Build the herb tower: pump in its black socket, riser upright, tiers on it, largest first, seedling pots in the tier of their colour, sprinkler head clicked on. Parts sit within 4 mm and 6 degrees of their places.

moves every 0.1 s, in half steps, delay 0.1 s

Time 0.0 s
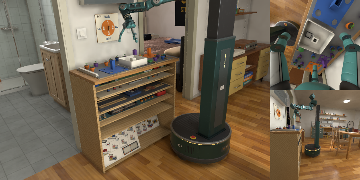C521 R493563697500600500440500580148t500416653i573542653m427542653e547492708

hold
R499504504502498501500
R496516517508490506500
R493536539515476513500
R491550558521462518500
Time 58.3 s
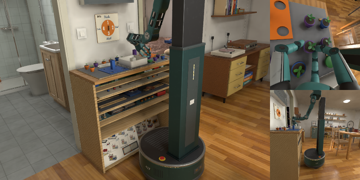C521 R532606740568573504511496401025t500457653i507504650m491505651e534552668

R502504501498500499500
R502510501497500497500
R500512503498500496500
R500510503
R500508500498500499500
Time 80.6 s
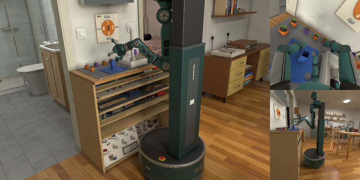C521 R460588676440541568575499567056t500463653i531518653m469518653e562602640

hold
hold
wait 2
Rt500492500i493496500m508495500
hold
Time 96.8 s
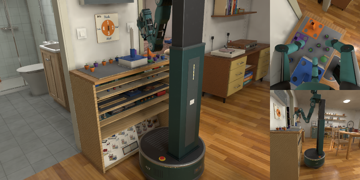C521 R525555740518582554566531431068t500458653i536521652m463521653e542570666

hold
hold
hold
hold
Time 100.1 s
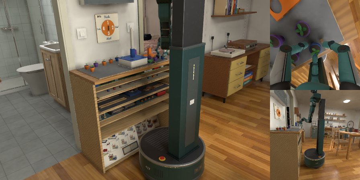C521 R563608742498599512592506460045t500470652i527516652m474515652e562569667

Rt500504500i496498500m504498500
Rt500504500i496498500m504498500
Rt500504500i496498500m504497500
Rt500501500i499500500m501499500
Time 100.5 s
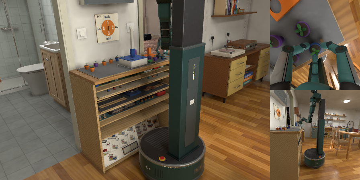C521 R563608742499599512592506460036t500474653i523514653m478513653e562569667

Rt500503499i495497498m505497498
Rt500507497i491495496m510494495
R500498500t500508496i489494495m511493494
R500484500m511494495
R498466499
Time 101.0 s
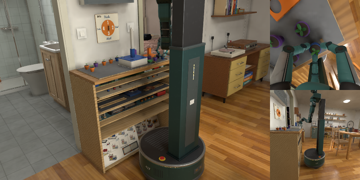C521 R563607742499599512592506460033t500475652i522513652m479512652e562569667

R493452499500498500500
R481446497500494500500m510494496
R453444493500486500500
R423448485499480502500
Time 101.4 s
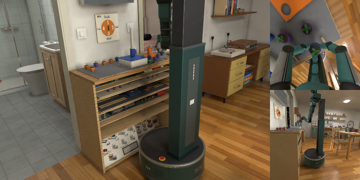C521 R559596742498599513593506465033t500475651i522513652m479512652e562568670

R399454478499474502500
R388458476499472502500
R382460474497470500500
R381464472497470500500
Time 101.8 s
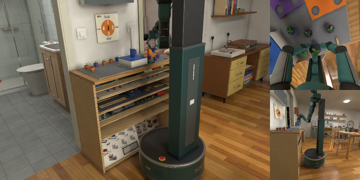C521 R537587737496599511598506483033t500475651i522513652m479512652e555567672

R382466471499468502500
R383470469500470503500
R385470468502470501500
R392476469502472501500
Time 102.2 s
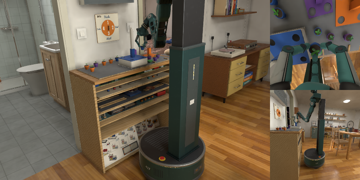C521 R515582731494599510600506503033t500475651i522513652m479512652e549566675

R412496473500478500500
R435520480499484502500
R465536488499490502500
R488540495
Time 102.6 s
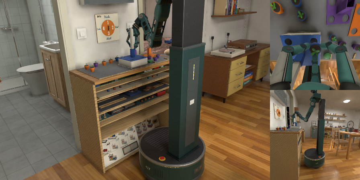C521 R498583726493599509598506518033t500475651i522513652m479512652e541565674

R500526500
hold
hold
hold
hold
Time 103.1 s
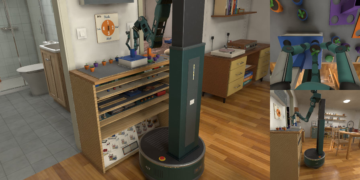C521 R498587726492599509598506518033t500475651i522513652m479512652e541566673

R501512498
R503524500500500497500
R503530500
R500528500500498497500
R500526500
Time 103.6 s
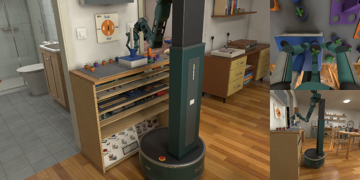C521 R498591726493599508598505518033t500475651i522513652m479512652e542567671

R500522500500500500500
R500516500
R500510500
R500504500
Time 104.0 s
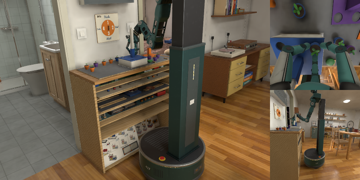C521 R498596726494599508598505519033t500475651i522513652m479512652e543567670

R500502500
hold
hold
Rt500505498i493495497m507495496
Rt500502499i498498499m503498499
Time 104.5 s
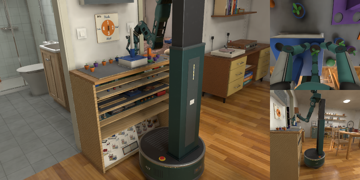C521 R498596726494599508598505519033t500475651i522513652m479512652e543567669

Rt500499500i501500500m499500500
Rt500499500i501501500m499501500
Rt500498500i501501500m498501500
Rt500498500i502501500m498501500
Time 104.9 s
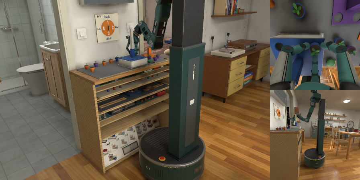C521 R498596726494599508598505519037t500473652i524514652m477513652e543567669

Rt500496500i503502500m497502500
Rm496502500
Rt500497500
Ri501501500
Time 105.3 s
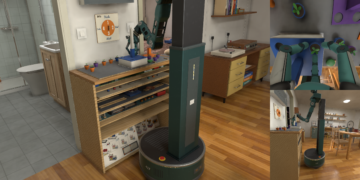C521 R498596726494599508598505519045t500469652i527516652m473516652e543567669

Rm499501500
Rt500499500
Rt500499501
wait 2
R500486500t500494500i506503500m494503500
R500470500t500490500i509505500m491505500
R499460502
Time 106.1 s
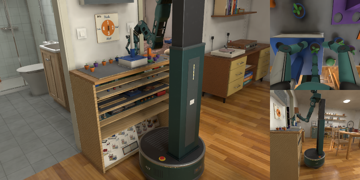C521 R498593726494599508598505519057t500462653i532518652m468518652e542567670

R495460503497498500500
R477464511494488500500
R456472523492478501500
R434486533489468501500
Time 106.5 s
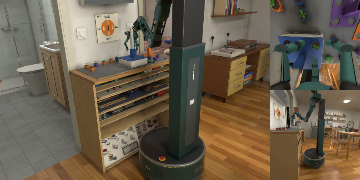C521 R495586727493600506597505524067t500458653i536521652m464521652e540565675

R420498539489462501500
R419510541490462502500
R423518536493464505500
R438526528495470506500
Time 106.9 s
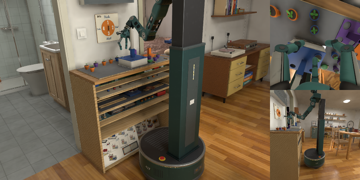C521 R480587735492600496588509547068t500458653i536521652m464521652e530554689

R453530520496478505500
R475534510499488502500
R490536502
R498526499
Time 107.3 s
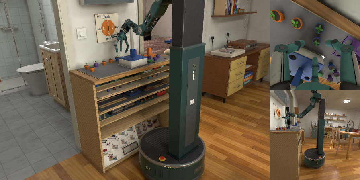C521 R471593738491599492580512559068t500458653i536521652m464521652e523545696

R501510498502500501500
hold
hold
hold
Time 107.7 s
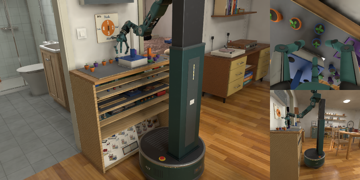C521 R471595738491599493580512559068t500458653i536521652m464521652e523546696

R499520502t500505500i496498500m504498500
R499538502
R502546501t500505500i496498500m504498500
R502542501t500505500i496498500m504498500
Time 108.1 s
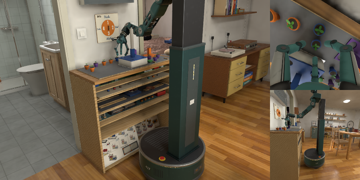C521 R471601738491599493580512559059t500462653i533519652m467519652e523546696

R500536500t500505500i496498500m504498500
R500530500t500505500i496498500m504498500
R500520500t500505500i496498500m504498500
R500512500t500505500i496498500m504498500
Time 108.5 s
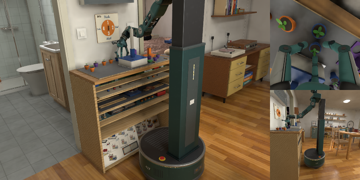C521 R471607738491599493580512559050t500468653i529517652m471517652e523546696

Rt500505500i496498500m504498500
Rt500505500i496498500m504498500
Rt500505500i496498500m504498500
Rt500505500i496498500m504498500
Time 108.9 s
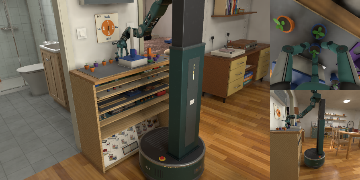C521 R471608739491599493580512559038t500475653i524514652m475514652e523546696

Rt500505500i496498500m504498500
Rt500502499i499500499m502499499
Rt500504498i495497498m506497498
Rt500508496i491495496m510494495
R500498500t500509496i489494496m512493495
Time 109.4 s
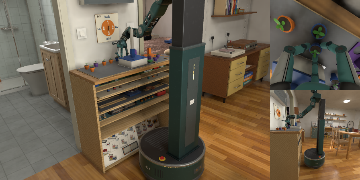C521 R471608738491599493580512559035t500476653i523513652m476514653e523546696

R500486500
R500472500
R500458497499502502500
R501450493497504503500
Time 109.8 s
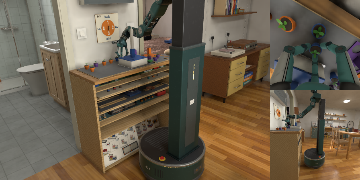C521 R471606739491599493580512559033t500477652i522513652m477513652e523546696

R503438484495508506500
R507426474494512510500
R507416461492518515500
R508408454491522516500
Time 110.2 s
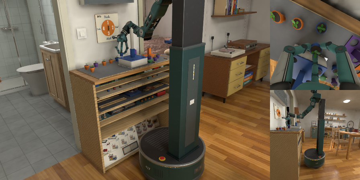C521 R472591735484598491583518552033t500478652i522513652m477513652e527551691

R504404450494524516500
R501402448495526514500
R496406438499524510500
R494414425502522507500
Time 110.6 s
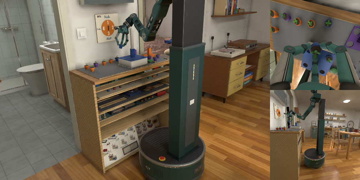C521 R472571724472596492588529536033t500478652i522513652m477513652e530557686

R498436408504518501500
R504462395507514495500
R515496388506508490500
R528522389505506488500
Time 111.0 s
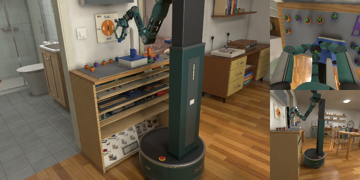C521 R472560705472596499592527527033t500478652i522513652m477513652e529562675

R543546399501506487500
R555558416499506486500
R569564443495506485500
R575566470493506486500
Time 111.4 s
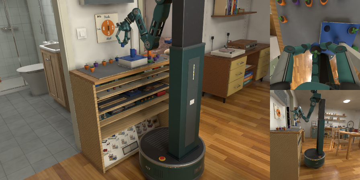C521 R482570685481598502596518523033t500478652i522513652m477513652e539570658

R561566497494506489500i489495495m512494495
R541564514494506492500
R520556517
R506544508t500507498i489495496m512494495
